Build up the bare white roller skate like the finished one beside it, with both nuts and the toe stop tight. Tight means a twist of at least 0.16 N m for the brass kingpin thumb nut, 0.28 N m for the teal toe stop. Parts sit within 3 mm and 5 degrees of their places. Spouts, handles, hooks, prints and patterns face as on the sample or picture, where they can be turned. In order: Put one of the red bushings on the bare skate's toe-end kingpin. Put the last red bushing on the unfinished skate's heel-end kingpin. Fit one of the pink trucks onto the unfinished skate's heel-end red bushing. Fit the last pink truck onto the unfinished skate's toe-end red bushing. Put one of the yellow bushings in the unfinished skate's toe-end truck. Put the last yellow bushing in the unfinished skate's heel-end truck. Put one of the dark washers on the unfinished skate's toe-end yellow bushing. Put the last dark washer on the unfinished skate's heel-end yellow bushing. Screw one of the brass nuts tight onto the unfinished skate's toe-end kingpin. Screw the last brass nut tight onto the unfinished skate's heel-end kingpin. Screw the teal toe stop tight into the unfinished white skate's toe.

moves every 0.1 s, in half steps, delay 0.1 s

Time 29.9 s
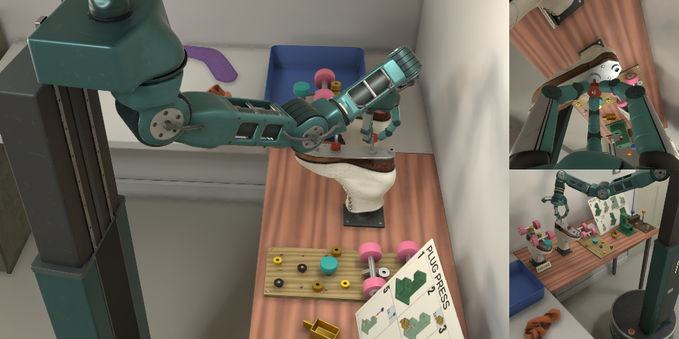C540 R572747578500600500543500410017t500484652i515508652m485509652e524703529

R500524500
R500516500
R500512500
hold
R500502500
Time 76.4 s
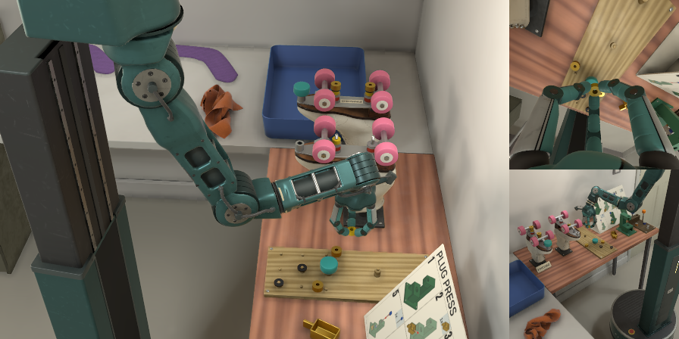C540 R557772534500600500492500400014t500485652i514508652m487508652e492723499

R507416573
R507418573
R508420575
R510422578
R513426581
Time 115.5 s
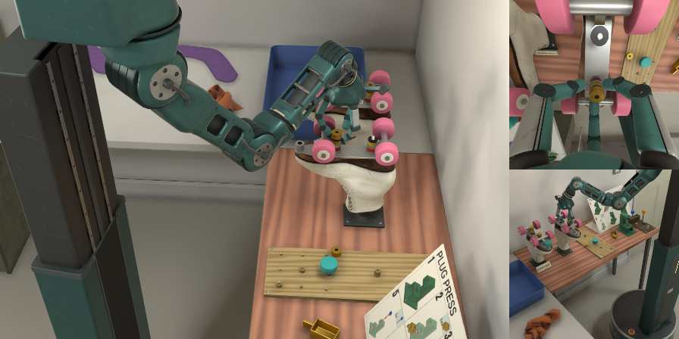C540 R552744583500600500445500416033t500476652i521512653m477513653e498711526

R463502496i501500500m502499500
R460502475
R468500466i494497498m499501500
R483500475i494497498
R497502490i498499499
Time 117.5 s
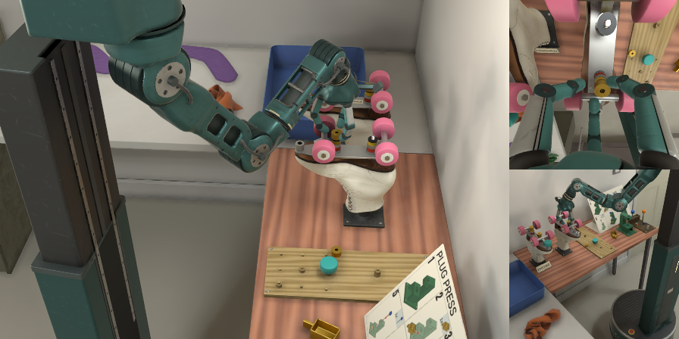C540 R548744581500600500445500416036t500475652i526515654m479512652e494714525

R494500469i494497498
R523502471i498499499
R541504478t500504499
R544502488t500507498
R530500509t500506498
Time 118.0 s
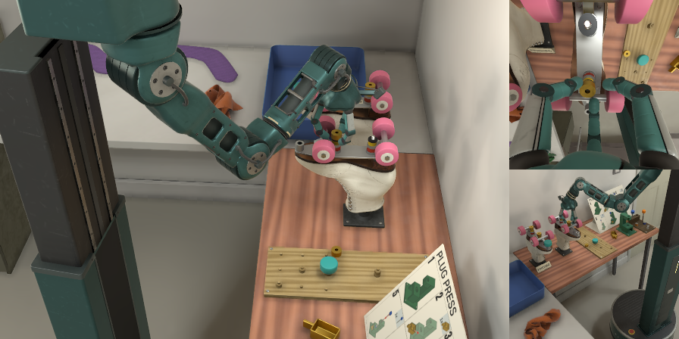C540 R552744576500600500446500416033t500474653i521512652m479512653e496714522

R515498532t500502499i501500500
R499498544t500499500
R486500541
R474502523m507496497
R463502496m503499499
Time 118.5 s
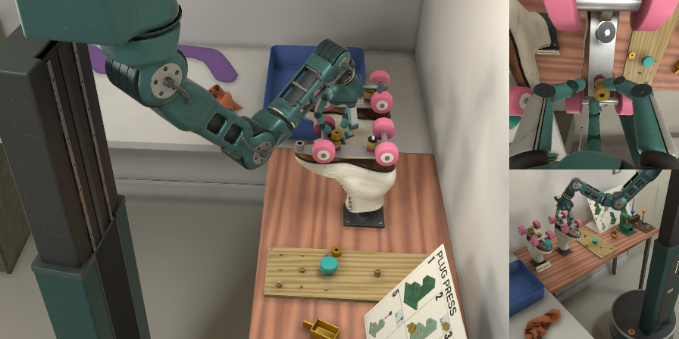C540 R552744583500600500445500416035t500475652i523513653m478513653e498711526

R460500475m501500500
R471500467i494497499m499501501
R494500469i494497498
R523502471i498499500
R541504478t500504499
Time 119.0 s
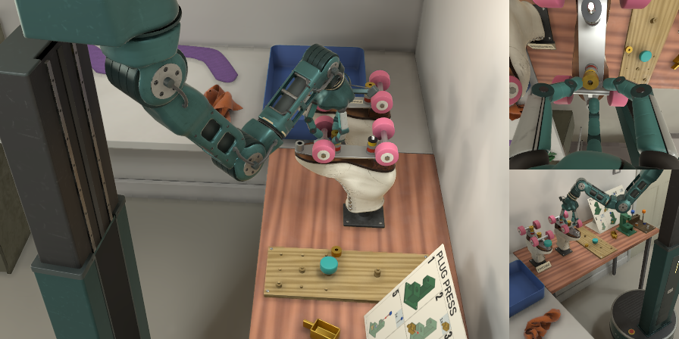C540 R547744577501600501446501416036t500470654i521512652m478512653e494715522

R544504488t500507499
R530500509t500506499i501500500
R513496533t500502500
R499498544t500499500m503498499
R486500541m507496497
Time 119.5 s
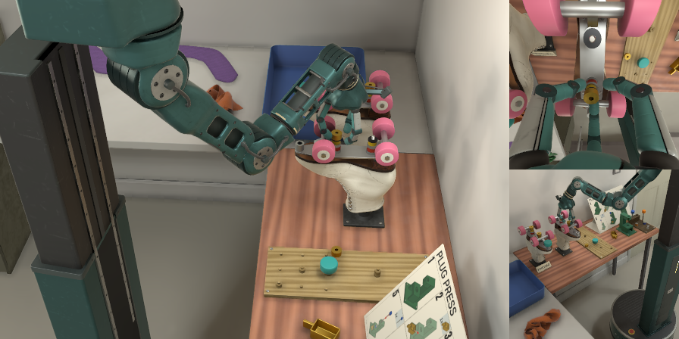C540 R553744580500600500446500416036t500476652i522512652m473515654e498711525

R476502521m507496497
R462502494m503498499
R460500475m500500501
R470500468i494497499m499501501
R495500468i494497499
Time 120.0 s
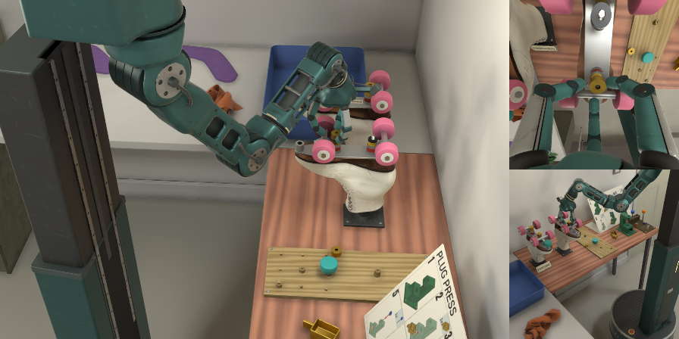C540 R546744579500600500446500416034t500475653i523513653m479512653e493715523

R522502470i498499500
R541504478
R544504488t500507498
R530500509t500507498
R515496532t500502500i501500500
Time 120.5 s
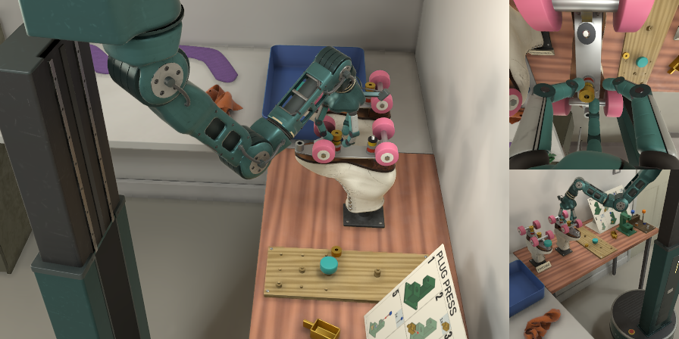C540 R553745576500600500446500416034t500475652i521512653m477513653e496714522

R499498544t500499500
R486500541m507496498
R474502523m507496497
R463502496m503498499
R460500475m500500499
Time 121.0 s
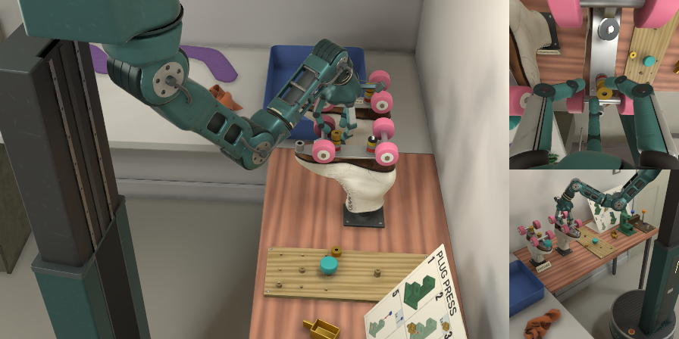C540 R550744583501600500446500416037t500475652i527515654m479512652e496713526

R470500465i494497498m499501500
R493500468i494497498
R523502471i498499499
R533504484t500504499
R527504505t500507499i501500501
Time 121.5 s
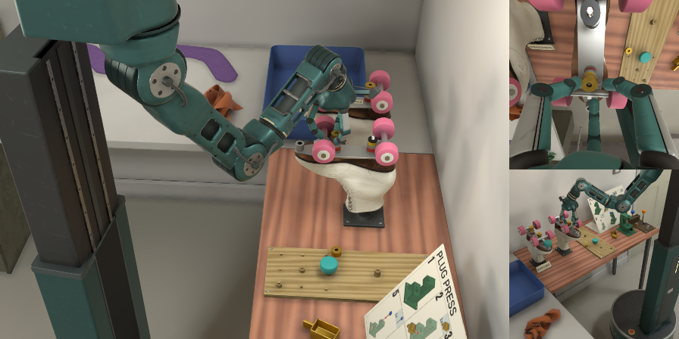C540 R549744577500600500446500416036t500470653i521512652m478512652e495715522

R510500515498476501500
R499496511500430500500
R497494505500398500500t500499500
R498498504500388500500
R502500503501390502500
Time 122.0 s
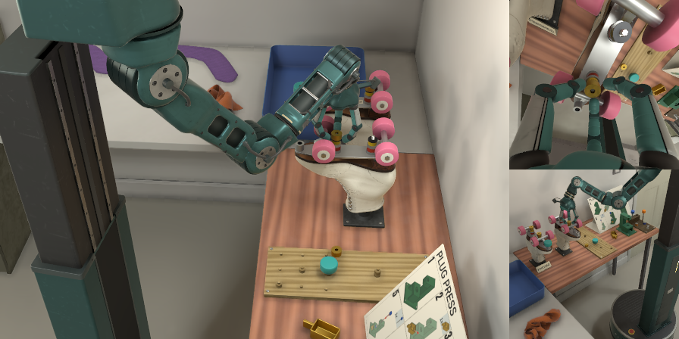C540 R550744579500600499494499400033t500476653i522513653m478513652e500711523

R504500499501394502500
R503498498501402502500m500500501
R500500497501414502500
R500500500501438502500
R500500500500468500500
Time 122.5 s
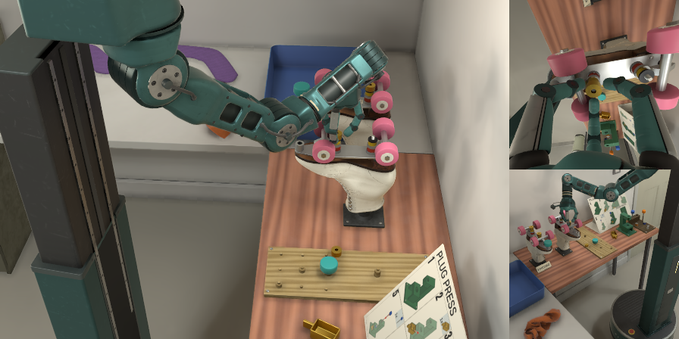C540 R550744579500600500575500433034t500475653i522513653m478513653e511699529

R500500500
hold
hold
R500500500500504500500t500505500i495497500m505497500
R500502500500506500500
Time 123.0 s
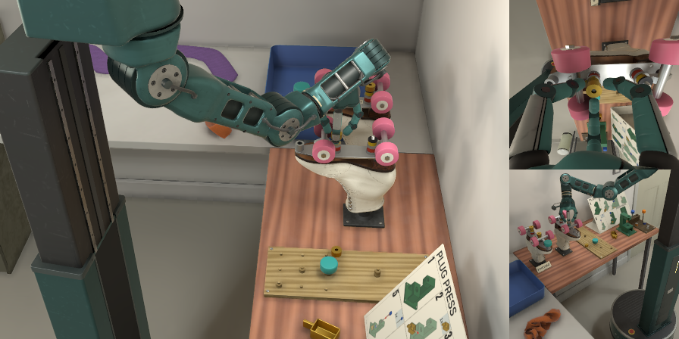C540 R550744579500600500577500437033t500475653i522512653m478512653e512699529

R500502500500506500500t500505500i495497500m505497500
R500502500500512500500t500505500i494497500m505497500
R500502500500538500500t500500499i499499499m505497499
R502502499502570499500t500506497i491495495m509495495
R500502497500596500500t500517491i478487486m522487486
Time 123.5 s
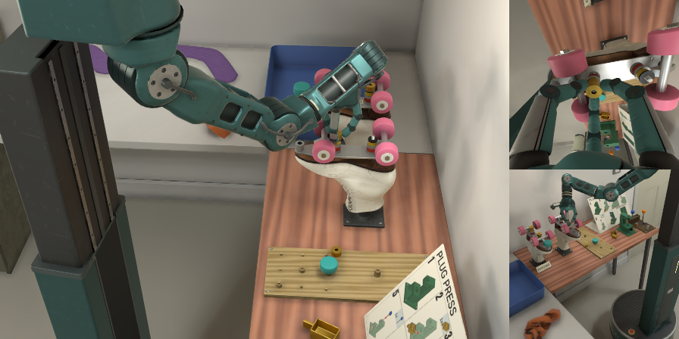C540 R550745579500600500557500418022t500479653i516509653m484509653e509703527

R498500501500610500500t500527485i468482477m531482476
R498500501499614498500t500524488i474485483m526485482
R498498501500614497500t500523488i476486483
R500498503500606497500t500525486i473484480m528483479
R501498502502590499500t500528484i470482477m531482476
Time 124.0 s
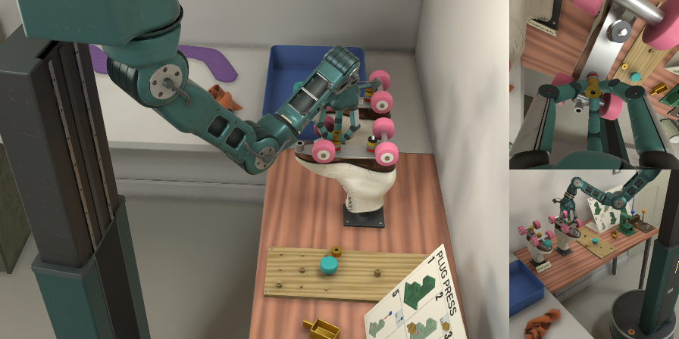C540 R550745579500600499464499407019t500480652i515508652m485509652e498713523

R501498502502556499500t500529483i469481475m532481474
Rm532481474
Ri469481475m532480474
hold
Rt500521489i475485483m525484483
R503496500498500501500t500508497i491494496m509494496
R503496500498498501500t500499500i500500501m499500500
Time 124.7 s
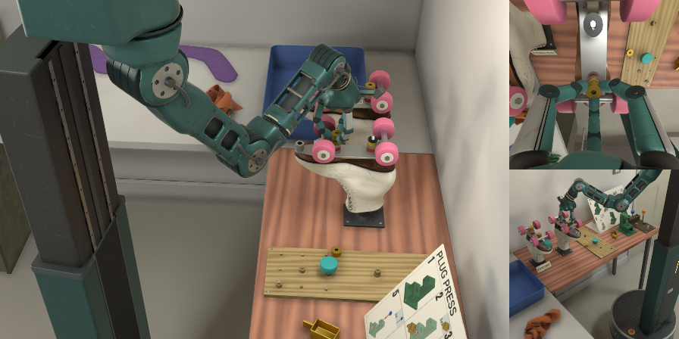C540 R550745579500600500443501418020t500481652i515509652m485509652e495714524

R503496500500496500500t500499500i501500500
R503496500500490500500t500498499i501501499m499501499
R500498500500462500500t500498500i501501499m500500499
R500498500498430501500t500498500m500500499
R499500498498404501500t500499500
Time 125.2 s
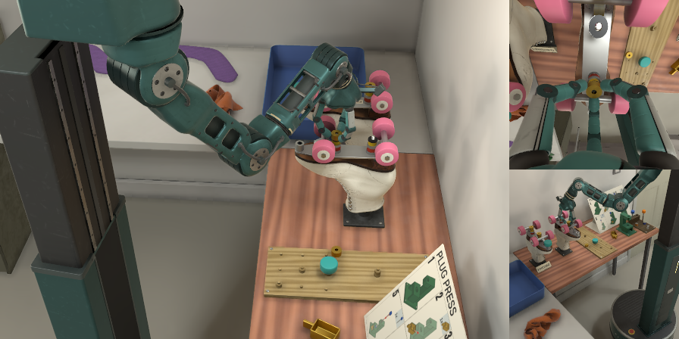C540 R550744579501600500453500412026t500478652i518510652m482511653e497713524

R502500499501390502500t500501500
R502500499501386502500t500501500i501500500
R502498499501386502500i501501500m499501500
R500500500501394502500
R500500500501410502500
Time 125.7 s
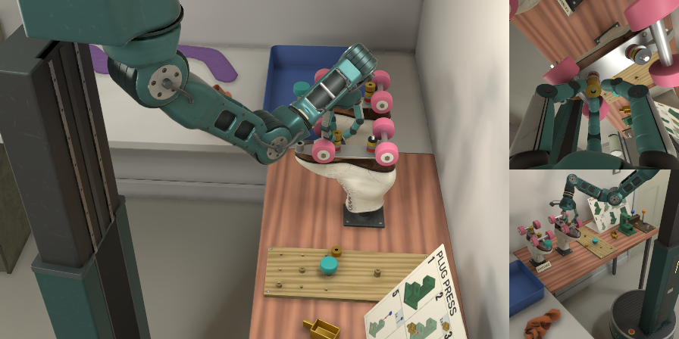C540 R550744579500600500544499410026t500478652i518511652m482511652e507705526

R498500501500446500500
hold
Rt500499500
R502498499i501501500m499500500
hold
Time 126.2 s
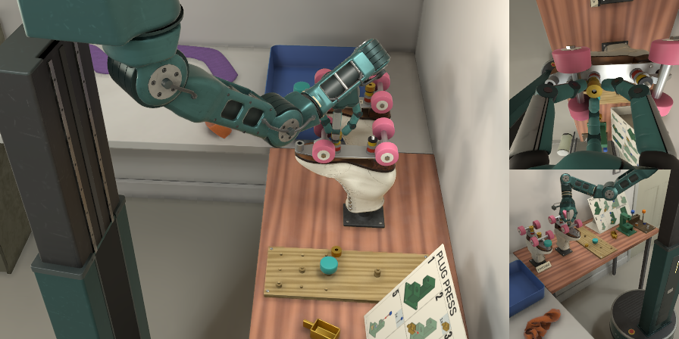C540 R550744579500600500577500436028t500478652i519511652m481511652e512699529

hold
R500502500500502500500t500504500i496498500m504498500
R500502500500504500500
R500502500500506500500t500504500
R500502500500512500500t500499500i496497500m499500500
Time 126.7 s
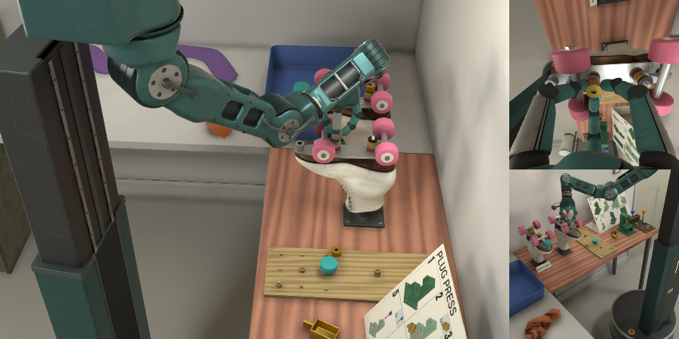C540 R550744579500600500576500434024t500480653i517510653m482510653e511699529

R500504500500538500500t500506498i493496497m507496497
R502504499500570500500t500516492i480488488m521488488
R499502498500596500500t500525486i471483478m531482478
R499500498500610500500t500527484i468482475m534480474
R497500500500616500500m532481475
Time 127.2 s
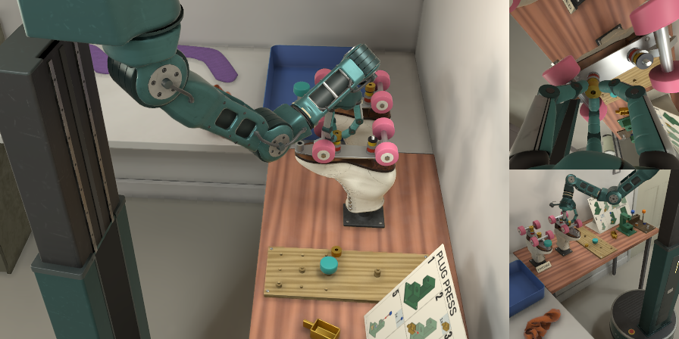C540 R550745579500600500522500402019t500481652i515509651m485509651e504708524

R500500500499616498500m531482476
R500500500499608498500t500527484
R501500502500592497500i469482476
R501500502502558499500
hold
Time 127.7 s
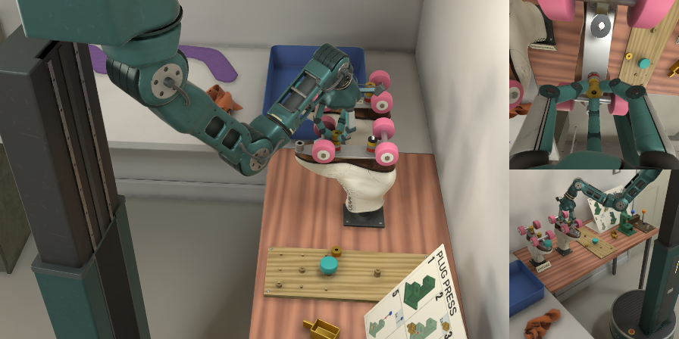C540 R550745579500600500444500417019t500482651i515508651m484509652e496713524

hold
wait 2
Rt500525485m533480475
R496500501
hold
hold
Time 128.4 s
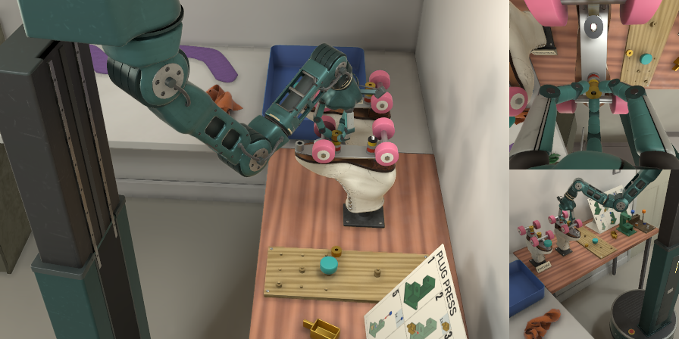C540 R551745579500600500443500418019t500482651i514508651m483510652e496713524

R494498502t500513493i483490490m518489489
Rt500499500i499500500m501500500
R496496501i501500500m499500500
R496494501t500499500i501500500m499501500
R496484501t500499499i501500499
R499472498t500498500i501500499m498501500
R511460481500498500500t500497500i502501499m497502500
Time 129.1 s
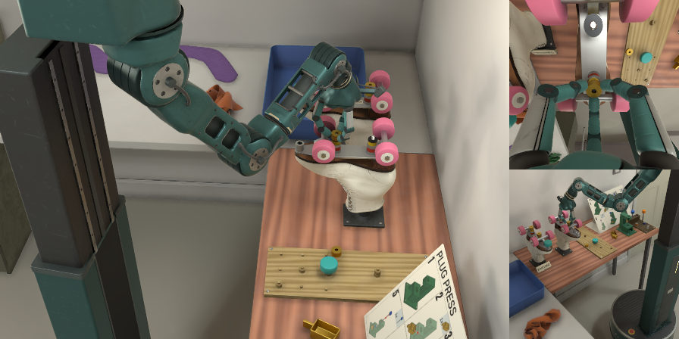C540 R550743579500600500442500418025t500479652i518510653m482510652e496713524

R522458457500492500500i504502500
R534472430500488500500t500497500m498501500
R538498409500484500500t500498501i503502501m498501501
R527534405498486501500
R512564415498488501500m499501500
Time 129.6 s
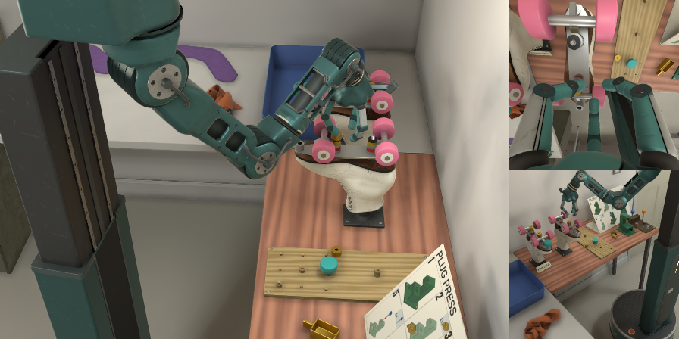C540 R557737564500600500450501413033t500475652i521512652m478512652e500714516

R497584431t500499500
R486596447500500500500
R484602460500506500500
R486606466500510500500
R486608473500514500500
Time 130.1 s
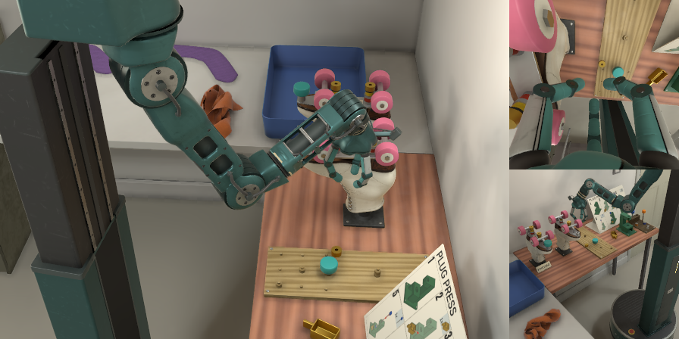C540 R555760549500600500451500413035t500474652i522513652m478513652e489723505

R487610477500516500500
R488608481499518498500
R486604485499518498500
R488592491500516497500
R489578493502514499500
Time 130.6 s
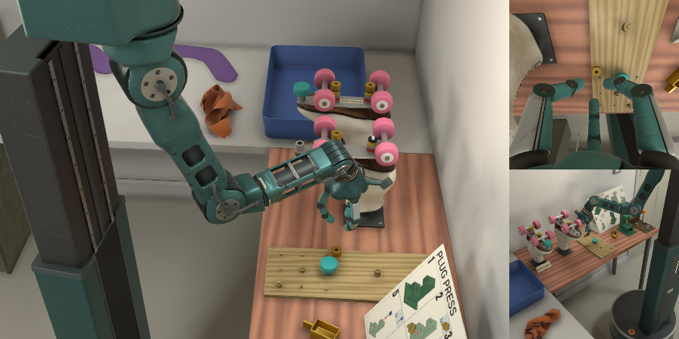C540 R552788544499600500439499421035t500474652i522513652m478513652e482726501

R493556495502510499500
R495540497500508500500
R496524498
R499512498
hold
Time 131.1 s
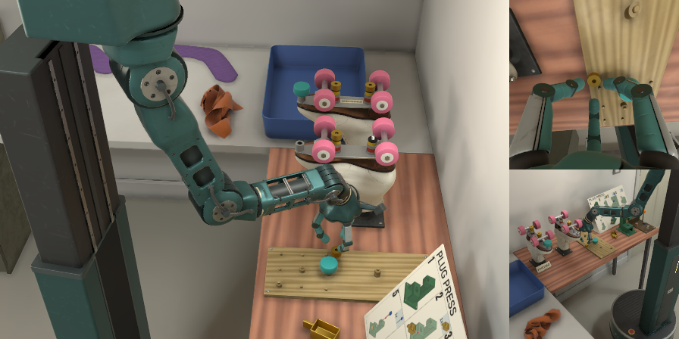C540 R550800543500600500433500426035t500474652i522513652m478513652e481726501

R500500500
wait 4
R503500500
hold
hold
hold
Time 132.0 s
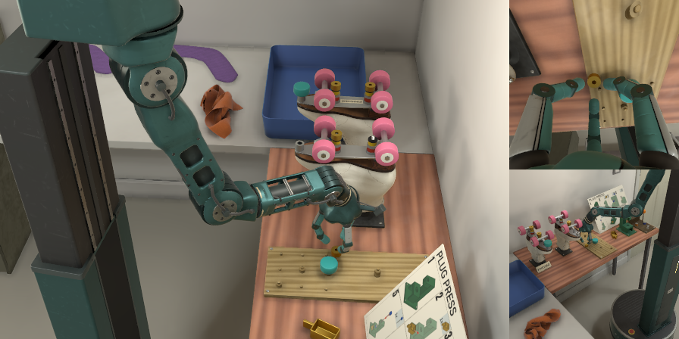C540 R551800543500600500433500426035t500474652i522513652m478513652e482726501

R502512499
R502526499
R500534500500502500500
R500532500
R500524500
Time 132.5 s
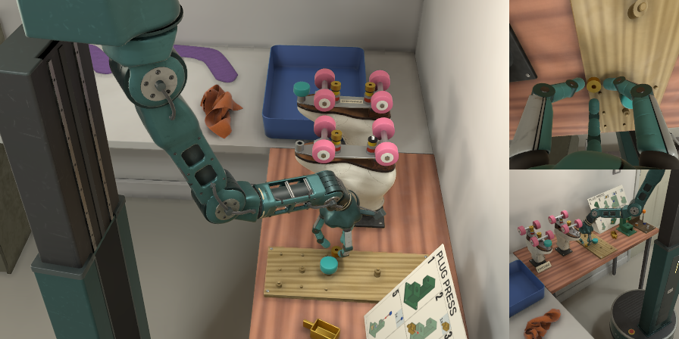C540 R551805543500600500432500426035t500474652i522513652m478513652e484725502

R500514500
hold
hold
hold
Rt500505500i496498500m504498500
hold
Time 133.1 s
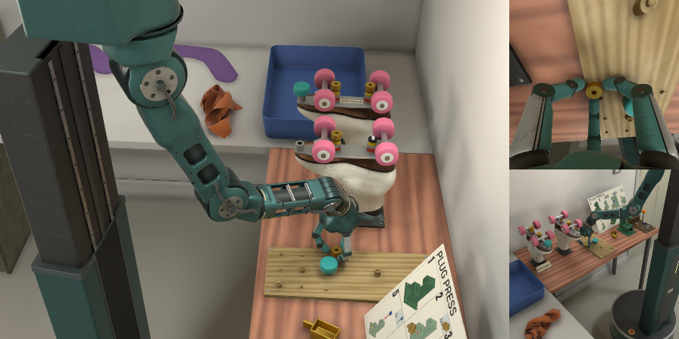C540 R551808543500600500432500426035t500474652i522513652m478513652e484725503

Rt500505500i496497500m504498500
Rt500505500i496497500m504498500
Rt500505500i496497500m504498500
Rt500501500i495497500m501500500
Rt500503498i496498498m504498498
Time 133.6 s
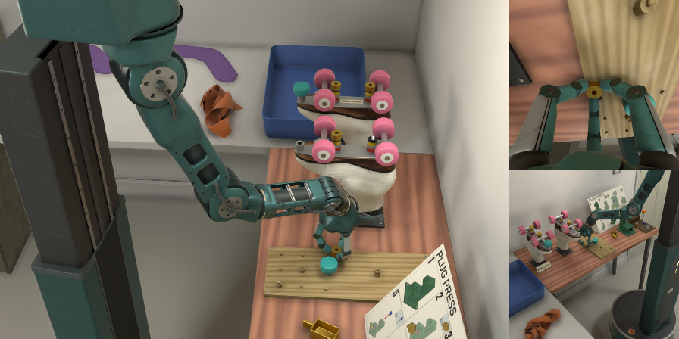C540 R551808543500600500432500426023t500481653i517510653m482511653e484725503

Rt500507496i491495495m509495495
Rt500510495i488493493m513493493
R500500500t500508497i491495495m510494496
R500492500t500507497m509495496
R500480500i491495495
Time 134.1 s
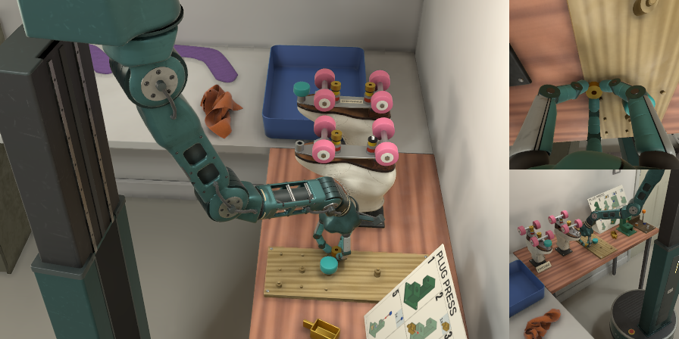C540 R551807543500600500432500426021t500481652i516509652m483510652e484725503

R500458500500496500500i490494495
R503432500500492500500
R507410502500488500500t500509497m511494495
R509396505500482500500t500510496i488493494m512493494
R510390510500474500500i487492493m513492493
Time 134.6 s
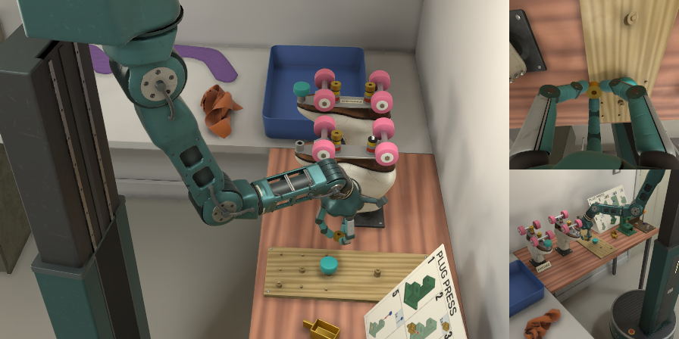C540 R552789543500600500439500421021t500482652i516509652m483510652e482726501

R512388516500470500500t500510495
R513388523500464500500
R513390530498458501500
R514392540498450501500
R515398552498444501500
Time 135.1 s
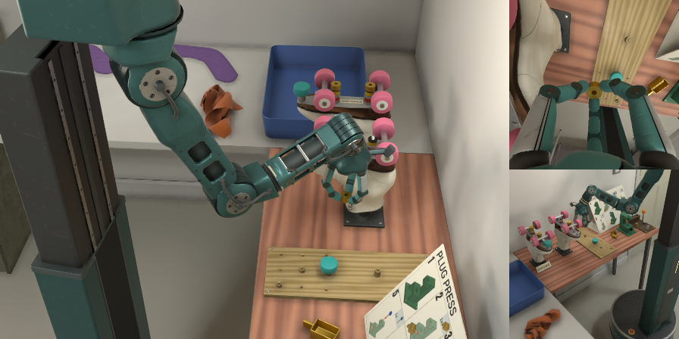C540 R555761550501600500469500405021t500482652i516509652m483510652e492721506

R517406560501440502500
R519414564501438502500
R526426569500436503500
R532440574498436501500
R541458569500442500500
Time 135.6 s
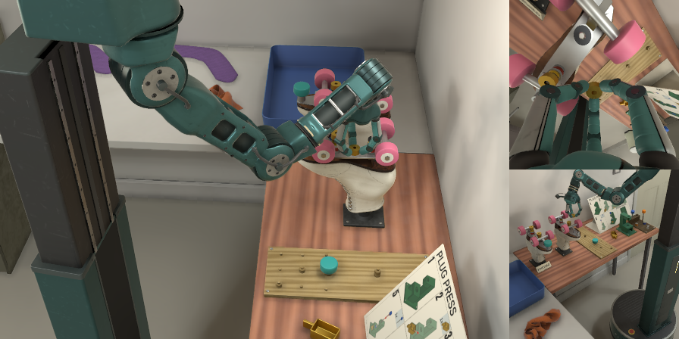C540 R561740566500600499525499403021t500482652i516509652m483510652e511705519

R548478559500450500500
R549492543501462502500
R538500529501474502500
R525504516502484499500
R513504507502490499500
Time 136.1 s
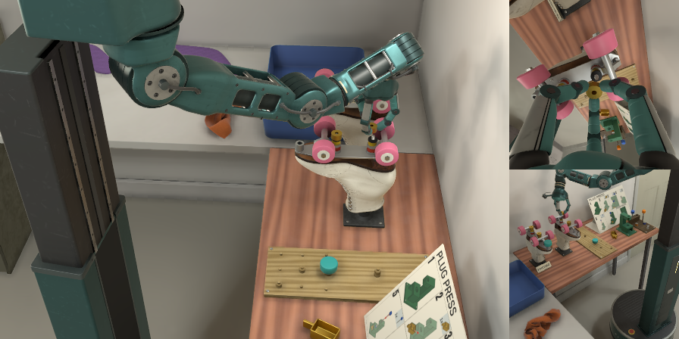C540 R571737577500600500554500416021t500482652i516509652m483510652e524684529

R507502502
hold
hold
hold
R499508498
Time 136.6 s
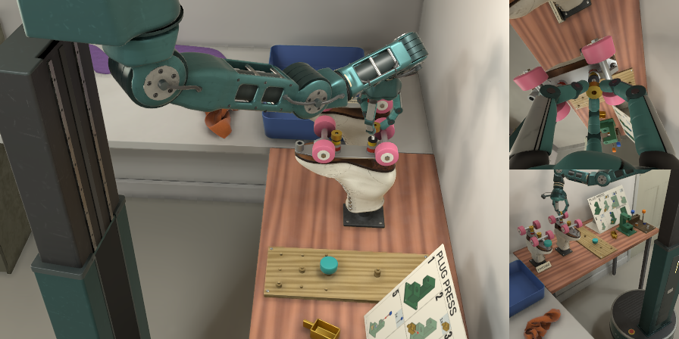C540 R572738578500600500555500417021t500482652i516509652m483510652e525682529

R497518500
R497522500
R498518501
R500512500
R500510500
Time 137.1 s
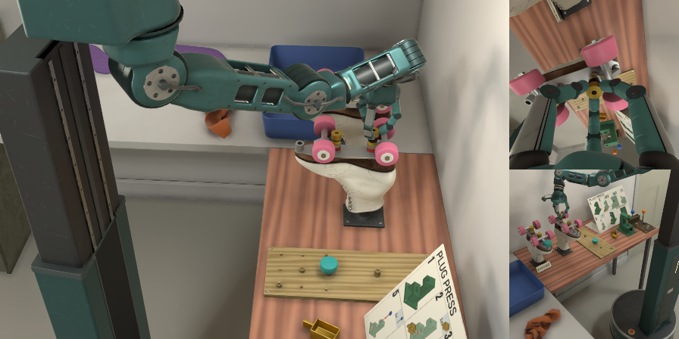C540 R572742578500600500555500417021t500482652i516509652m483510652e525682529

hold
hold
hold
R500504500
R500506500500508500500
R502506499500534500500
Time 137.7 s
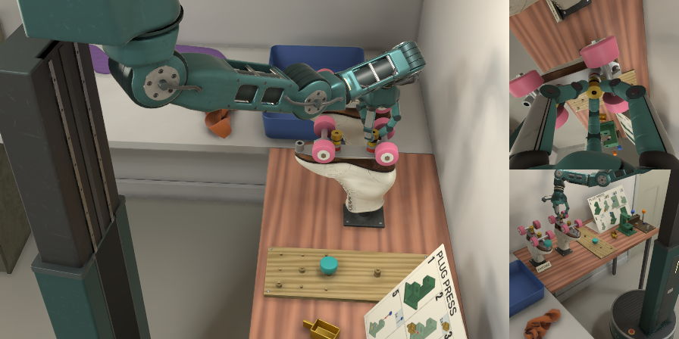C540 R572743578500600500555500416021t500482652i516509652m483510652e525682529

R502504499500562500500
R500502500500580500500
R500504500500584500500
R500504500500584500500
R500502500500580500500
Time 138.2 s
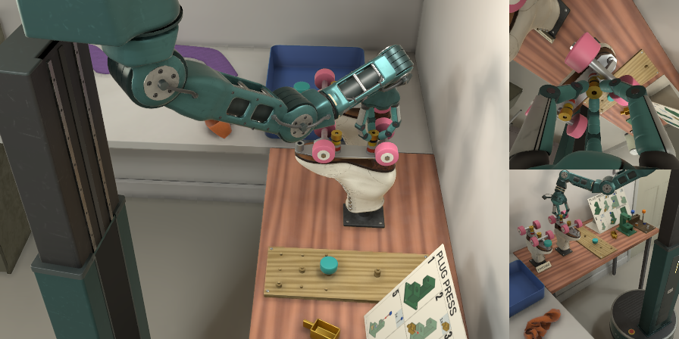C540 R572744578500600500499500400021t500482652i516509652m483510652e516697526

R500502500500552500500
hold
hold
R500502500499500498500
hold
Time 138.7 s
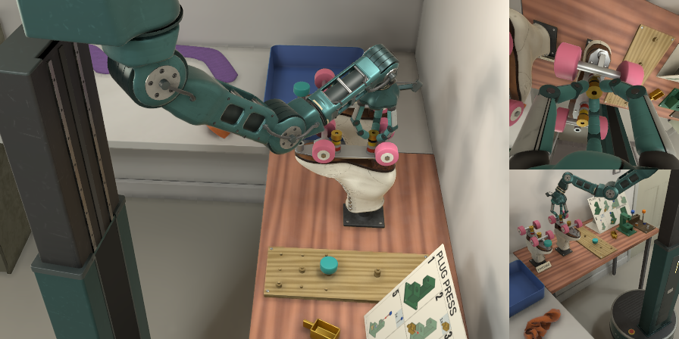C540 R572743578500600500469500405021t500482652i516509652m483510652e513700525

hold
R500500500500498500500t500507497i490494495m509494496
R500498500500496500500t500502499i496498499m503498499
R500498500500494500500t500499500i501500500m499500500
R500500500500488500500t500499500m499501500
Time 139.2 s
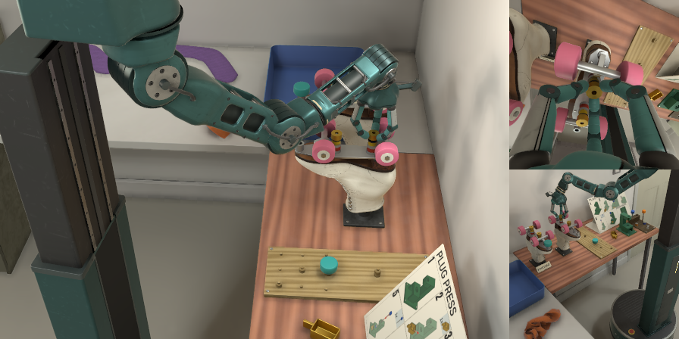C540 R572743578501600500471500404022t500481652i517510653m483510652e513700525

R499500498500458500500t500498500i501501500m499501500
R500500500500426500500t500498500i502501500m498501500
R500498500501414502500t500497500i503502500m498501500
R500498503501424502500
R490498513500454500500m499501500
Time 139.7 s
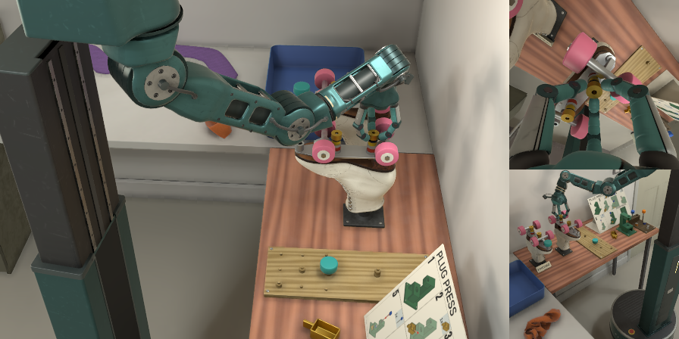C540 R572743578500600500521500402029t500477652i519511653m480511652e520691527

R478500520t500499500m499501500
R476500499t500499500i501501500
R485500471
R499502460i495497498
R515502468i493496497
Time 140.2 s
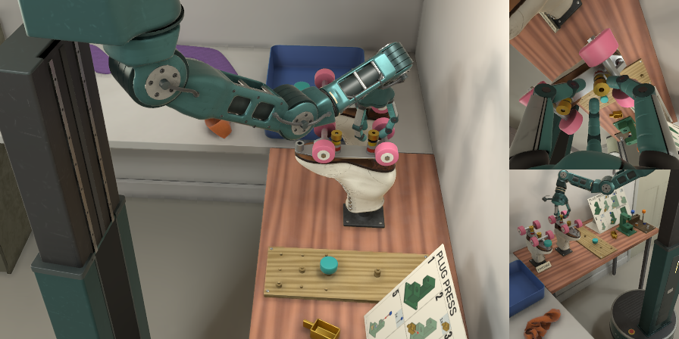C540 R569743577501600500534500406036t500476652i527515654m479512652e518695525

R534500488i495497498
R543500509i499499500
R540500522
R521502527t500506498i501501501
R493500531500500500500
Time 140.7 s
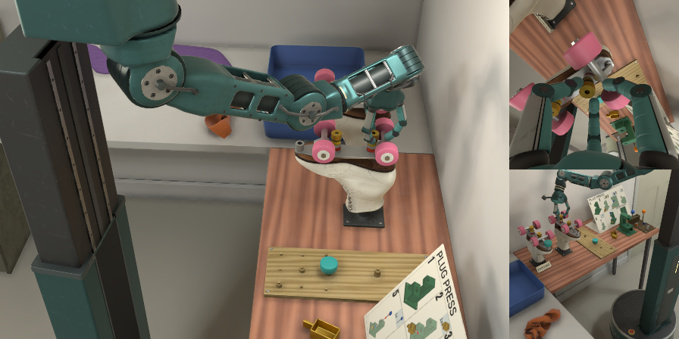C540 R575743576500600500534500406034t500473653i521512652m479512652e524685527

R472498529t500501500
R462498522t500499500
R464500506m506496498
R474502483t500499500
R486504460m501499500
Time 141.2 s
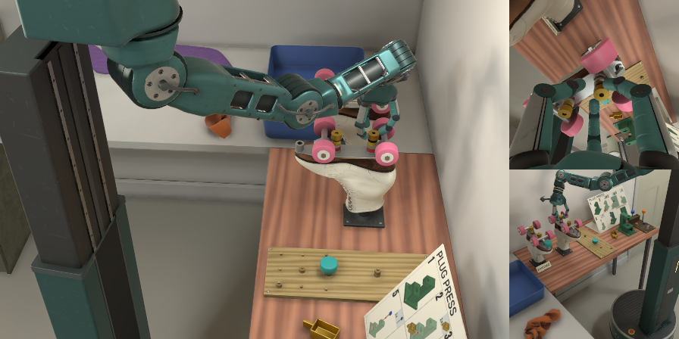C540 R570743581501600500534500406035t500475652i524514653m479512652e519692528

R501504453i495497498
R514502463i493496498
R531498488m499500500
R541500511t500501500i499499500
R540500525t500505499
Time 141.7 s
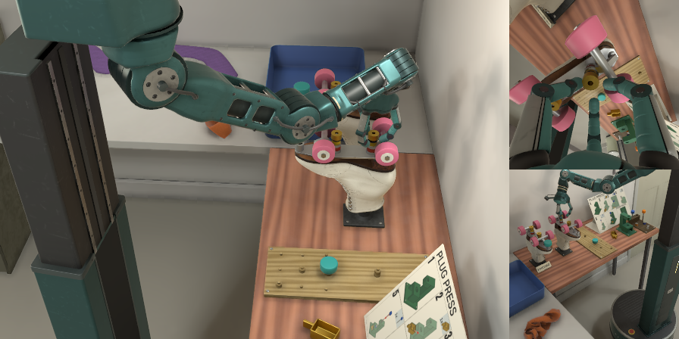C540 R572743574500600500534500406036t500470653i521512652m479512652e523688526

R524502527t500507498i501501500
R495500529t500504499
R472498529t500501500
R459500522t500499500m505497499
R464500506m507496498
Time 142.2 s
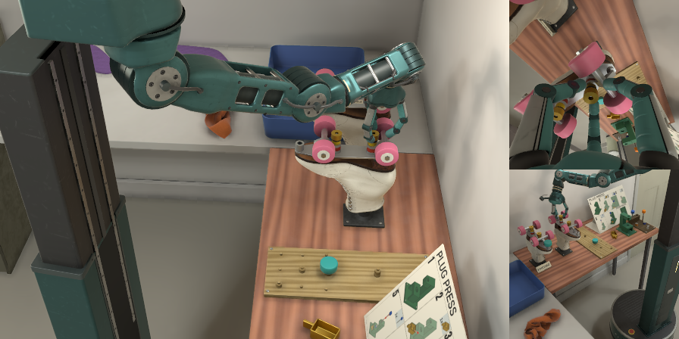C540 R573743580500600500534500406036t500476652i522513652m474515653e522686530

R474502483t500499500
R488502461m501499500
R503504452i495497499
R514502463i493496499m499501501
R531498488
